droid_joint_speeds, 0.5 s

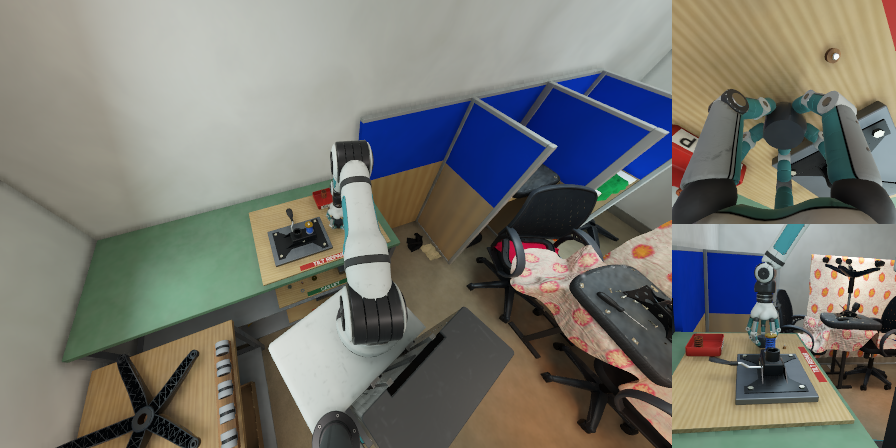R joints 32 66 83 0 31 -102, 555 -309 873, 0 0 -100, 35 94 0, 44, tips 0 -30 146, 28 -9 146, 18 25 146, -17 25 146, -29 -8 146. Torso joints 875. Base. Camera 2 139 1814, 47 -37 -80, -61 -79 0

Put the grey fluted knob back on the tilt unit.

[-0.03, -0.33, 0.21, 0.00, 0.12, -0.55, 0.81, 0.000, 0.000, 0.000, 0.000, 0.000, 0.000, 0.000, 0.000, 0.000, 0.000, 0.000, 0.000, 0.002, -0.002, 0.000, 0.000, 0.000, 0.000, 0.000]
